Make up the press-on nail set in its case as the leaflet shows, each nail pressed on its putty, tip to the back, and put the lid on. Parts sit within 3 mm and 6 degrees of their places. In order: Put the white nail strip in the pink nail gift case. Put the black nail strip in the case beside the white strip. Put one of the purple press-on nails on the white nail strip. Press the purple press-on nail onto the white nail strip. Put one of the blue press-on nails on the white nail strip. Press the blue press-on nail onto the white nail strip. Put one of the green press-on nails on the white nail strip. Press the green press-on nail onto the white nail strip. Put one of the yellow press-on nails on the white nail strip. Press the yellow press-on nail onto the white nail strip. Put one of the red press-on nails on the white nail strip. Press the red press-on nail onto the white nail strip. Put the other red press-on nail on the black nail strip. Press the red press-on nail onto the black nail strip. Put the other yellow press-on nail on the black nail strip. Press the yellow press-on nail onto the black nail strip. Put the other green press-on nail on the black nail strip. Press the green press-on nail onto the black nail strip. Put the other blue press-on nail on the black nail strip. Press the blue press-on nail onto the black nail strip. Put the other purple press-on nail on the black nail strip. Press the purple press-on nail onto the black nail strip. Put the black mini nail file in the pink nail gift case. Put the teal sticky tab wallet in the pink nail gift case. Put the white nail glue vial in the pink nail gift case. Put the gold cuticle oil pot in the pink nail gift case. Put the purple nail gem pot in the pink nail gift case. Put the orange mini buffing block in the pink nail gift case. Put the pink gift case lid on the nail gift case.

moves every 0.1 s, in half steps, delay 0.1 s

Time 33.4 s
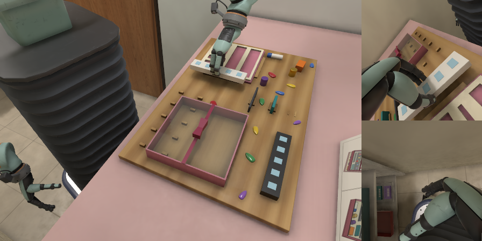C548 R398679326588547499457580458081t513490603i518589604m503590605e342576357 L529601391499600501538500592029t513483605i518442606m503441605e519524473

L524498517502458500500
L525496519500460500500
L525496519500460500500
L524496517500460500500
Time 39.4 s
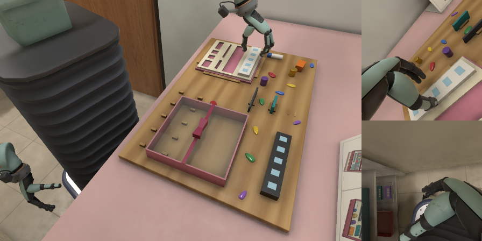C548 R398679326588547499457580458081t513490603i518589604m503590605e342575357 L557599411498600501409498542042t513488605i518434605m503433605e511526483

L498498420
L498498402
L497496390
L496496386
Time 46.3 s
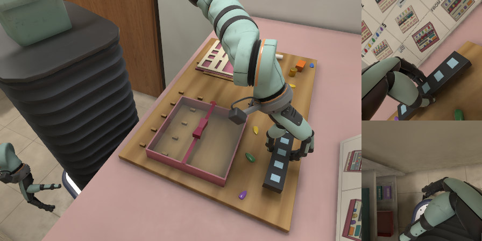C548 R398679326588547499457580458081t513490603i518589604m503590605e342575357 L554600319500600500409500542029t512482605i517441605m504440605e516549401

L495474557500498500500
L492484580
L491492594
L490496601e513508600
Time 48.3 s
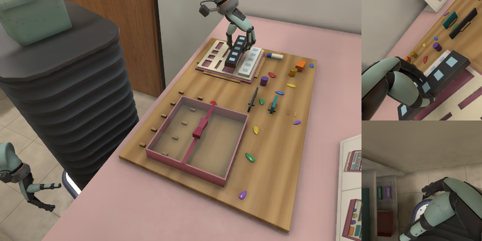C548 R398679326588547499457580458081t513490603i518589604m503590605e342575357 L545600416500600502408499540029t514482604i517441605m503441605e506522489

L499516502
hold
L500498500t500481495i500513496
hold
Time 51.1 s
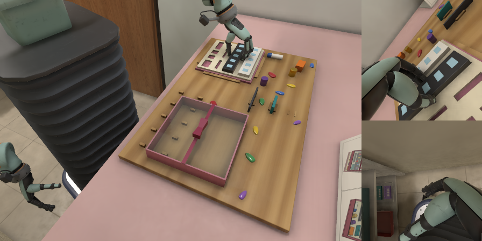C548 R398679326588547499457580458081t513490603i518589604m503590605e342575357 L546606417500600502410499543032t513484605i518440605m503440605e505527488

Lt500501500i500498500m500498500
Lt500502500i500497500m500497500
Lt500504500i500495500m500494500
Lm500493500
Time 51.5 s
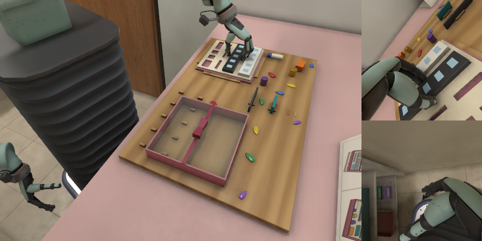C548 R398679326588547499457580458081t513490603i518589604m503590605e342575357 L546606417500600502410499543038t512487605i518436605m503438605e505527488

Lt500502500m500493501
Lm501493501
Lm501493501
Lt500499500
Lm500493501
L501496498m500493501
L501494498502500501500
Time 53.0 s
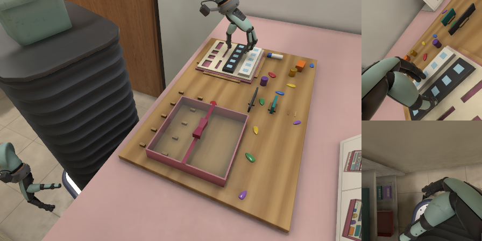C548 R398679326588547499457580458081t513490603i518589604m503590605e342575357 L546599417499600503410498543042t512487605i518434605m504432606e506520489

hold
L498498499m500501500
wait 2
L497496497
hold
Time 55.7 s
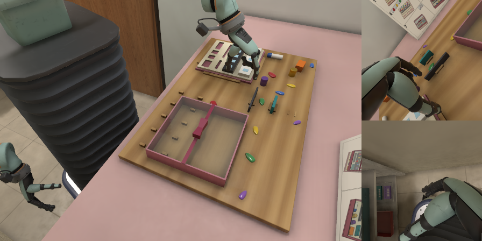C548 R398679326588547499457580458081t513490603i518589604m503590605e342575357 L542598372499600502416498554041t513496604i513423605m505463562e516548458

L490494385498508499500t500496500i500506500
L490494385498510499500t500496500i500506500e513520396
L488496388498510499500i500506500
L488496388498508500500t500497500i499505500
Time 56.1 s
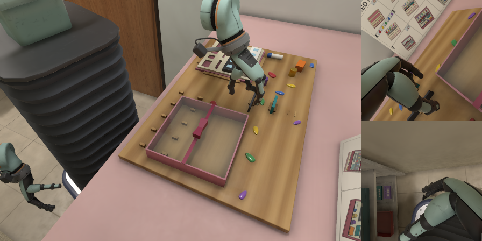C548 R398679326588547499457580458081t513490603i518589604m503590605e342575357 L540597350500600501419499559033t513492604i513430605m505463562e519554435

L490496387498508500500t500497500i499505500
L490496387498510499500t500496500i500505500
L491498389498510499500t500496500i500505500
L491498389496508499500t500496500i500505500
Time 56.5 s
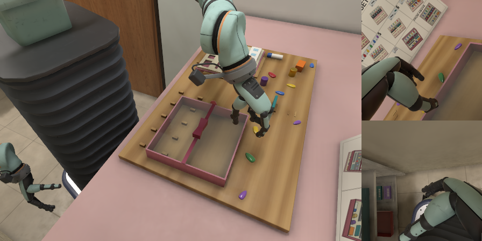C548 R398679326588547499457580458081t513490603i518589604m503590605e342575357 L538597322499600502424499565026t513488604i513437605m505463562e516553411

L491502399496508499500t500496500i500505500
L493508415498506499500t500496500i500505500
L497518441498504499500t500496500i500505500
L500526471t500496500i500505500
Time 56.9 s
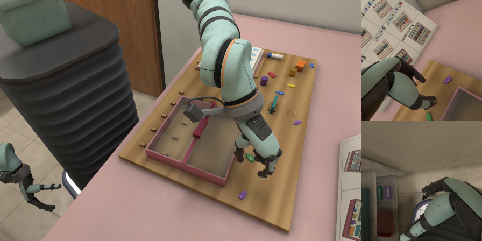C548 R398679326588547499457580459081t513490603i518589604m503590605e342575357 L536600302500600501428499569018t513483604i513442605m505463562e510548392

L501522494t500496500i500505500
L500510502t500495500i500505500
Lt500495500i501505500
Lt500495500i501505500
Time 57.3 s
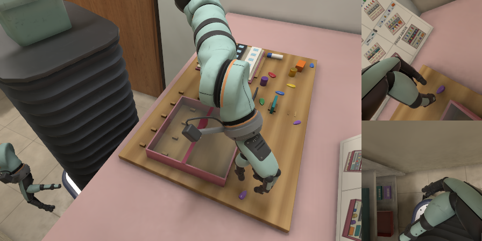C548 R398679326588547499457580458081t513490603i518589604m503590605e342575357 L536603301500600500428500569011t513479605i513447605m505463562e509549391

Lt500495500i501505500
Lt500495500i500504500
Lt500495500
Lt500495500
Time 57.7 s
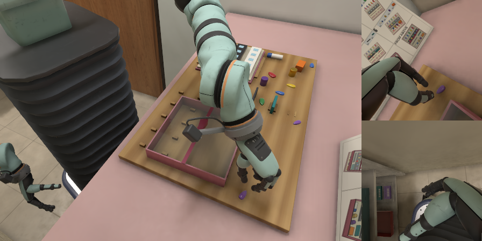C548 R398679326588547499457580458081t513490603i518589604m503590605e342575357 L536603301500600500428500569002t513473605i514453606m505463562e509549391

Lt500499500i500502500
Lt500495498i501506498m500500499
Lt500498500i500499500m500501500
Li500498500m500500501
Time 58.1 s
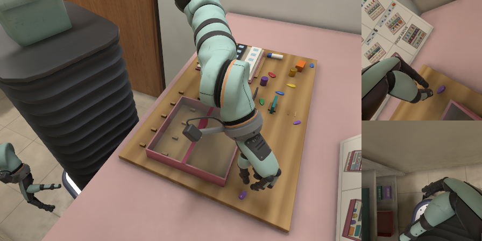C548 R398679326588547499457580458081t513490603i518589604m503590605e342575357 L536603301500600500428500569000t513469604i514457605m505463562e509549391

Lm500500501
L501494504
hold
hold
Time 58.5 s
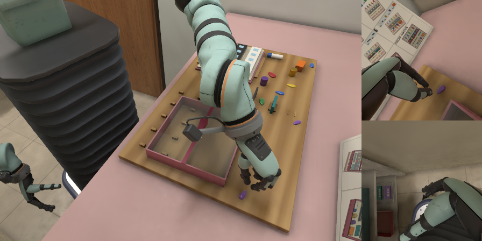C548 R398679326588547499457580458081t513490603i518589604m503590605e342575357 L536603302500600500428500569000t513469605i514454605m505463563e509549391

L498500500
L493504497
L487510495
L487514495
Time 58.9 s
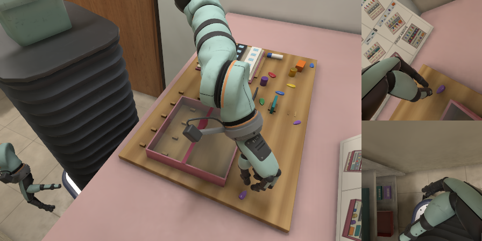C548 R398679326588547499457580458081t513490603i518589604m503590605e342575357 L535605301500600500428500569000t513469605i514453605m505463563e508549390

L488514494
L493514496
L496514501
L498510500
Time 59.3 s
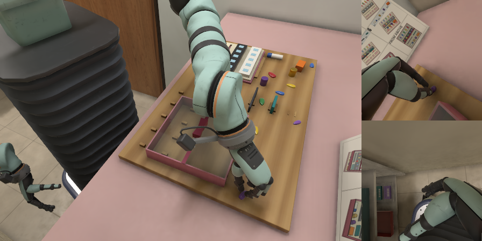C548 R398679326588547499457580458081t513490603i518589604m503590605e342575357 L533608300500600500428500569000t513469605i514453605m505463563e506550388

L499506502
L499502502
hold
Lt500499500
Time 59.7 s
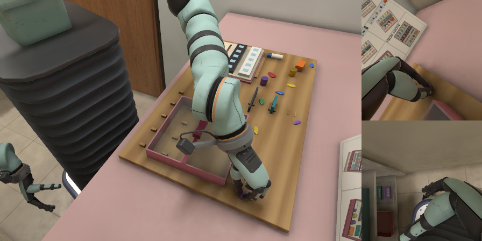C548 R398679326588547499457580458081t513490603i518589604m503590605e342575357 L533610300500600500428500569000t513468605i514453605m505463563e505550388

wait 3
L500500502
Li499500500
Lt499499499
hold
hold
L503500505500502500500
L508500508500504500500
L513500511500506500500
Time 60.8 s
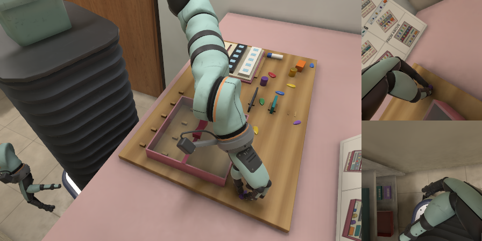C548 R398679326588547499457580458081t513490603i518589604m503590605e342575357 L534610300500600500429500570000t512468604i514454605m505463563e506550389

L515500513500508500500
L518500514500508500500t500499501e517492510
L518500514500508500500i499499501
L518500514500510502500
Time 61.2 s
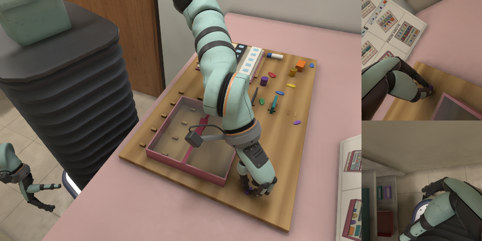C548 R398679326588547499457580458081t513490603i518589604m503590605e342575357 L537610302500600499433501574000t513468605i513453606m505463563e509549391

L518500516500510502500
L518502516500510500500
L516502517500510500500t500500499
L516502517502510500500
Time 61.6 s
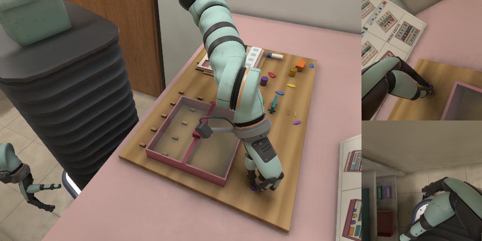C548 R398679326588547499457580458081t513490603i518589604m503590605e342575357 L541610305500600499439500579000t513467605i513453606m505463563e512549394

L516502517502510500500i500500499
L515502519500512500500
L513502520500512500500
L513500520500512500500
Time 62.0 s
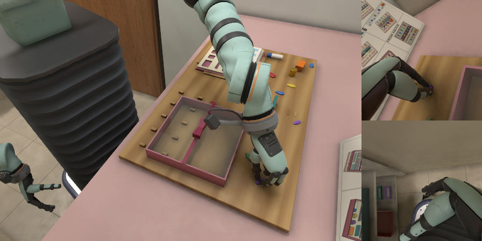C548 R398679326588547499457580458081t513490603i518589604m503590605e342575357 L544610308500600500447500585000t513468604i514453605m505463563e514548397

L511500520500512500500
L511500520500512500500
L511500520500514500500t499500500
L509500522500514500500
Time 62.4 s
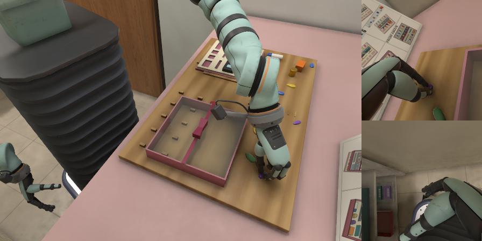C548 R398679326588547499457580458081t513490603i518589604m503590605e342575357 L546610312500600499454501589000t513468604i513453605m505463563e516548401

L507500521500514500500
L509500522502514500500i500501500
L509500521500512502500
L509500521500512502500
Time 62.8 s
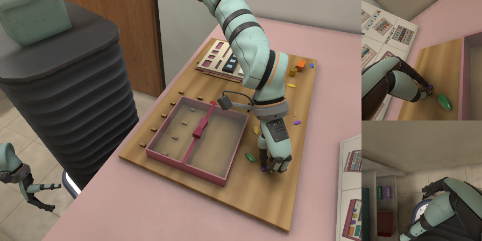C548 R398679326588547499457580458081t513490603i518589604m503590605e342575357 L548610316500600499463500593000t512468604i513453605m505463563e518547405

L509500522500514500500
L507500521500514500500
L507500521502514500500i500501500
L509500521502514500500
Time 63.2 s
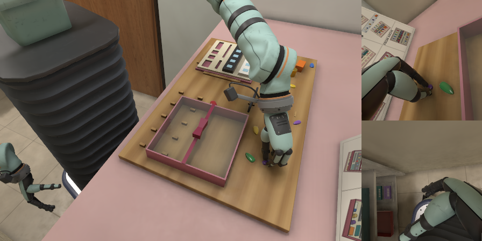C548 R398679326588547499457580458081t513490603i518589604m503590605e342575357 L550610320500600500473500596000t512468604i513453606m505463563e520547408

L509500522500514500500
L509502522500512500500t500500501
L507502521500512500500i500501500
L507502521500514500500t501500500
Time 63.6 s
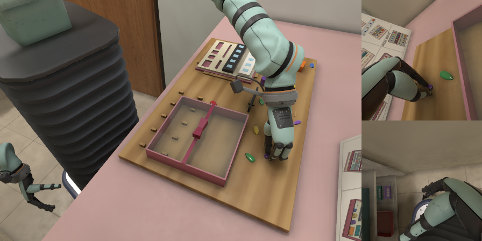C548 R398679326588547499457580458081t513490603i518589604m503590605e342575357 L552610324500600499483501598000t512468605i513453606m505463563e521547411

L507502521500514500500
L508502519502510500500i500502499
L508502515502508501500t500501500
L502498510
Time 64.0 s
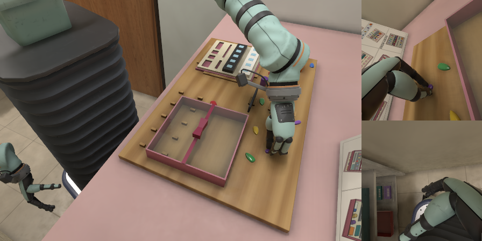C548 R398679326588547499457580458081t513490603i518589604m503590605e342575357 L553610327500600500491500600000t513468605i514453605m505463563e521547412

L499492504
L500484502
L500478502
L499484502t500499500i500499500
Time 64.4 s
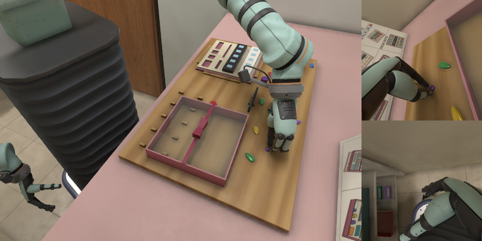C548 R398679326588547499457580458081t513490603i518589604m503590605e342575357 L553608327499600500491500600000t513469605i514454605m505463563e522546414

hold
L498496500
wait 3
Lt500502500i500498501
Lt499510502i499487503
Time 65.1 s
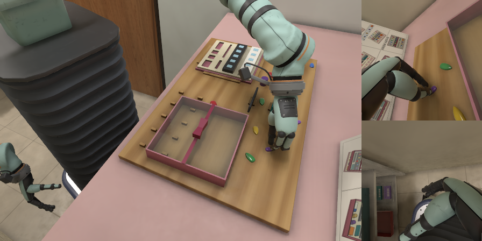C548 R398679326588547499457580458081t513490603i518589604m503590605e342575357 L553607327499600500491500600000t513468605i514453605m505463563e522545414

Lt499525502i498473502
Lt500533500i499466499
Lt500532497i500475497
Lt501522496i501483496
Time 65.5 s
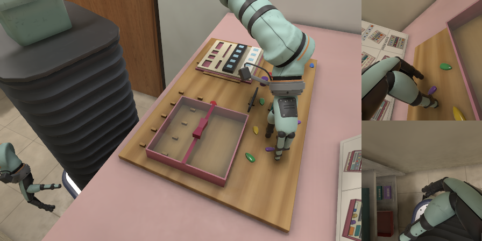C548 R398679326588547499457580458081t513490603i518589604m503590605e342575357 L553607327499600500491500600045t512499606i512420606m505463563e522545414

hold
hold
hold
Li500499500
hold
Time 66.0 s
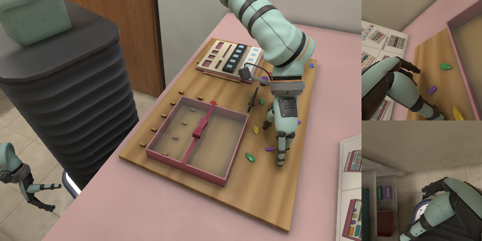C548 R398679326588547499457580458081t513490603i518589604m503590605e342575357 L553607327499600500491500600061t513511603i513411604m505463563e522545414

Lt500492501i500507501
L505494503498496511500t500489498i500512497
L511492504497492523500t500486493i500512494
L511494504498492525500t500486487i500511487
L509496502498492519500t500489489i500510490
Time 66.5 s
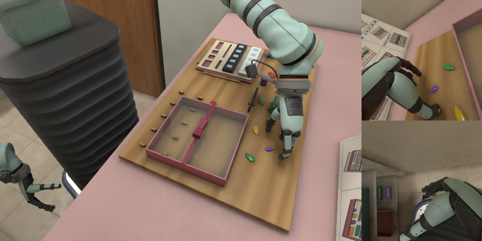C548 R398679326588547499457580458081t513490603i518589604m503590605e342575357 L555606328486599498487500599037t514495597i513427598m505463563e522545411

L505496503498496511500t500490493i501510494
Lt500491497i501510498
Lt501488499i501511499
Lt500498500i500501499m500500499
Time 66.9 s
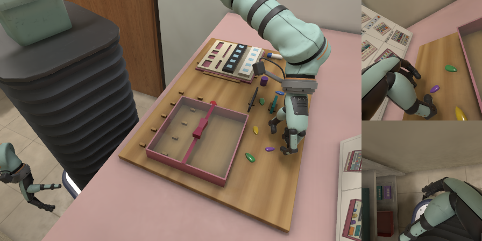C548 R398679326588547499457580458081t513490603i518589604m503590605e342575357 L555606328481598497485500599018t514482590i514440592m505463563e521545409

Lt500497499i500503498m500500498
Lt500502500i501503500m500500499
Lt500499500i500504501m500500501
Lt500497500i500503501m500500501
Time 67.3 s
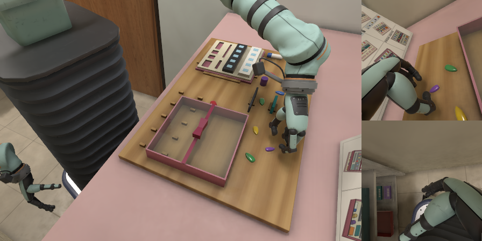C548 R398679326588547499457580458081t513490603i518589604m503590605e342575357 L555606328481598497485500599015t514481590i515443591m505463562e521545409

Lt501496500
Lt500499500i500502500
Lt500496499i501506498m500500498
Lt500501500i500501500m500500501
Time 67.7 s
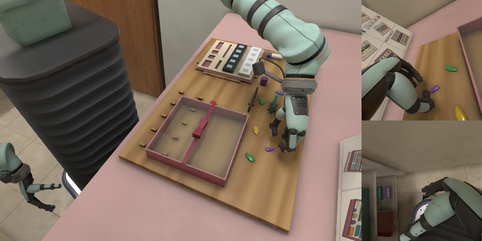C548 R398679326588547499457580458081t513490603i518589604m503590605e342575357 L555606328481598497485500599009t514477590i515448591m505463561e521545409

Lt501499500i500498500m500500501
Lt500500501m500500501
hold
hold
hold
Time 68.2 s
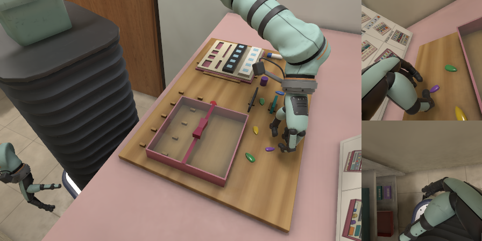C548 R398679326588547499457580458081t513490603i518589604m503590605e342575357 L555606328481598497485500599010t514477591i515444591m505463562e521545409

L492506500
L485514497500502500500
L483516498500504500500
L485518499500504500500
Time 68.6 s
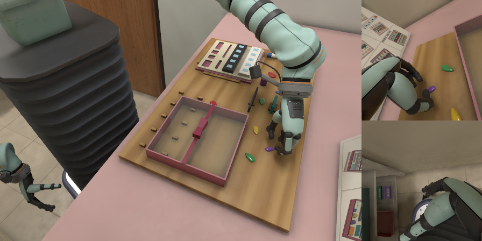C548 R398679326588547499457580458081t513490603i518589604m503590605e342575357 L553609327481598498487500599010t514477591i515444591m505463562e520546409

L492518500
L494514501
L498510500
L498506500
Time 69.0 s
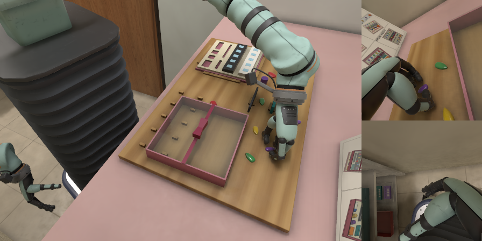C548 R398679326588547499457580458081t513490603i518589604m503590605e342575357 L552613327481598498488500599010t514477591i515444591m505463562e519548407

hold
hold
hold
Lt500495500i500504500
hold
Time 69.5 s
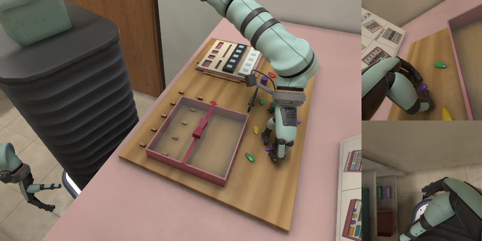C548 R398679326588547499457580458081t513490603i518589604m503590605e342575357 L552613327481598498488500599009t514476590i515445591m505463562e518548406

Li500504500
Li501505500
hold
Li500504500
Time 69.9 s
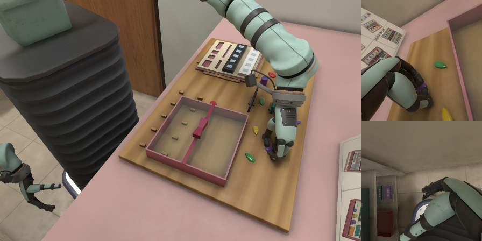C548 R398679326588547499457580458081t513490603i518589604m503590605e342575357 L552614327481598498488500599001t514471590i516451591m505464562e518548406

Lt500498500i500504500
Lt501502500i500501500
Lt501499499i501503499m500500499
Lt501496498i501504497m500500497
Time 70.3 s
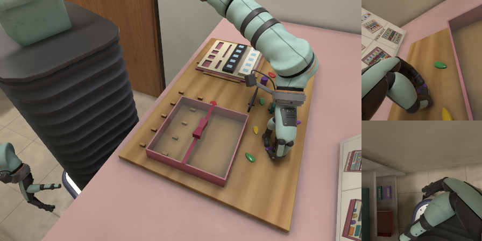C548 R398679326588547499457580458081t513490603i518589604m503590605e342575357 L552614327481598498488500599001t515472590i516452592m505464562e518548406

Li501505497
Lt501493497i501506497m500500497
Lm500500497
hold
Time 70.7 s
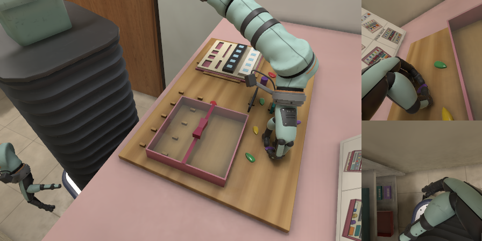C548 R398679326588547499457580458081t513490603i518589604m503590605e342575357 L552614327481598498488500599001t515472590i516452592m505463557e518548406

Lm500500497
hold
hold
L498496500t500494498m500500498
L498494500
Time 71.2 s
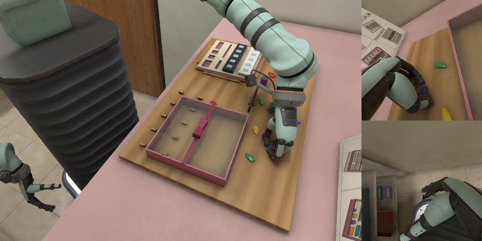C548 R398679326588547499457580458081t513490603i518589604m503590605e342575357 L552614327481598498488500599001t515472590i516452592m505463555e518548406

L499492502
L500490502m500499498
L500488500
L498486500
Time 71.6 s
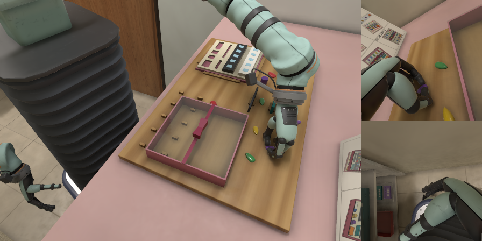C548 R398679326588547499457580458081t513490603i518589604m503590605e342575357 L552612327481598498488500599002t514472591i516453591m505463553e519547407

L498486500
L499484502
L499486502
L498490500
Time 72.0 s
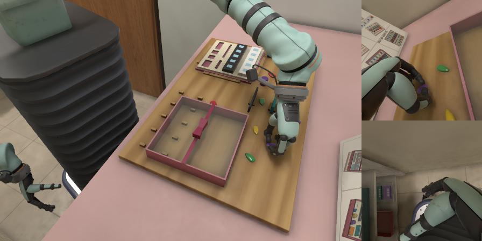C548 R398679326588547499457580458081t513490603i518589604m503590605e342575357 L552610327481598498488500599002t514472591i516453591m505462552e520547409

L498492500
hold
hold
L498492500t501493496
L499488502
